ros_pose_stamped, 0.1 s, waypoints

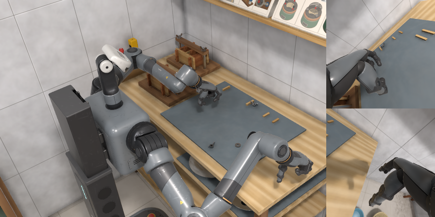R 465 -522 120, 0 0 -100, 98 -20 0, 90, tips 16 -8 123, 28 97 126, 6 101 125, -13 41 67. L 514 15 124, -1 3 -100, -100 4 1, 23, tips 17 -19 108, 26 -73 109, 6 -44 75, -13 -40 67. Base. Camera -337 -1099 1163, 38 70 -60, 83 -55 -12
right_pose: {position: {x: 0.4651, y: -0.5223, z: 0.1202}, orientation: {x: 0.776, y: 0.631, z: -0.002, w: 0.001}}
right_gripper: {position: 0.0904}
right_thumb: {thumb_x: 0.0163, thumb_y: -0.0081, thumb_z: 0.1230}
right_index: {index_x: 0.0281, index_y: 0.0966, index_z: 0.1263}
right_middle: {middle_x: 0.0056, middle_y: 0.1010, middle_z: 0.1247}
right_ring: {ring_x: -0.0131, ring_y: 0.0405, ring_z: 0.0668}
left_pose: {position: {x: 0.5142, y: 0.0146, z: 0.1242}, orientation: {x: -0.693, y: 0.721, z: 0.014, w: 0.004}}
left_gripper: {position: 0.0230}
left_thumb: {thumb_x: 0.0170, thumb_y: -0.0192, thumb_z: 0.1079}
left_index: {index_x: 0.0264, index_y: -0.0733, index_z: 0.1094}
left_middle: {middle_x: 0.0056, middle_y: -0.0441, middle_z: 0.0746}
left_ring: {ring_x: -0.0131, ring_y: -0.0403, ring_z: 0.0667}
base: {forward: 0.0000, left: 0.0000, turn_left: 0.000}

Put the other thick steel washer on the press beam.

right_pose: {position: {x: 0.4648, y: -0.5224, z: 0.1200}, orientation: {x: 0.776, y: 0.631, z: -0.002, w: 0.000}}
right_gripper: {position: 0.0907}
right_thumb: {thumb_x: 0.0163, thumb_y: -0.0080, thumb_z: 0.1230}
right_index: {index_x: 0.0289, index_y: 0.1023, index_z: 0.1245}
right_middle: {middle_x: 0.0056, middle_y: 0.1010, middle_z: 0.1246}
right_ring: {ring_x: -0.0132, ring_y: 0.0403, ring_z: 0.0664}
left_pose: {position: {x: 0.5063, y: -0.1002, z: 0.0985}, orientation: {x: -0.695, y: 0.719, z: 0.014, w: 0.001}}
left_gripper: {position: 0.0227}
left_thumb: {thumb_x: 0.0172, thumb_y: -0.0195, thumb_z: 0.1080}
left_index: {index_x: 0.0261, index_y: -0.0734, index_z: 0.1094}
left_middle: {middle_x: 0.0056, middle_y: -0.0441, middle_z: 0.0747}
left_ring: {ring_x: -0.0132, ring_y: -0.0403, ring_z: 0.0668}
